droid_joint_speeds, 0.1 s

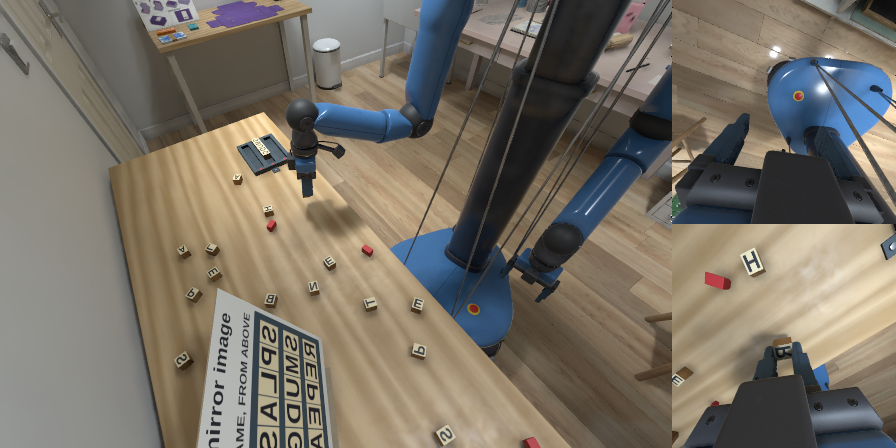R joints 26 -1 115 -1 -109 15, 398 -373 849, 6 -4 -100, -66 -75 -1, 25. L joints -5 -40 100 0 -60 0, 134 211 625, 0 0 -100, -8 -100 0, 94. Torso joints 676. Base. Camera 777 141 1448, -43 -47 -77, -68 73 -6

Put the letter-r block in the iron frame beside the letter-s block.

[0.58, 0.09, -0.03, 0.05, 0.02, 0.03, 0.84, 0.01, 0.00, 0.00, 0.00, 0.00, -0.01, 0.00, 0.000, 0.000, 0.000, 0.00]
